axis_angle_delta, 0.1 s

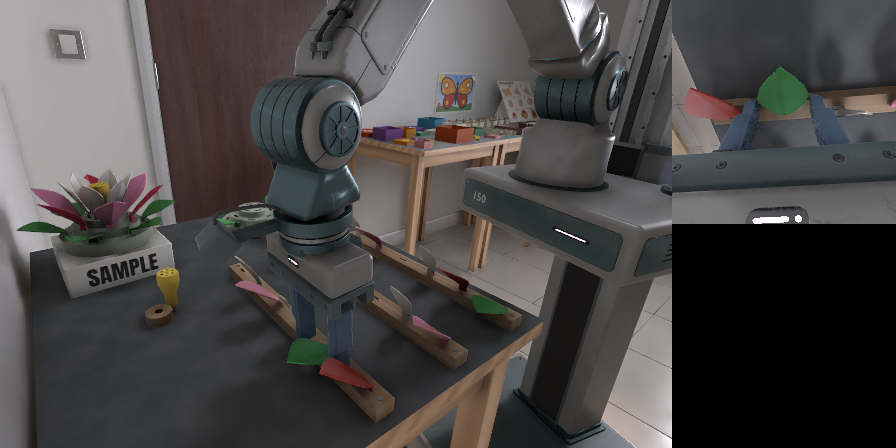R 589 191 817, -7 -2 -100, 27 -96 0, 50. Base. Camera 700 497 1080, -35 -86 -37, -93 36 2

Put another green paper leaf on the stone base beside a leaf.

position: 0.0 0.0 0.0
base: 0.0 0.0 0.0
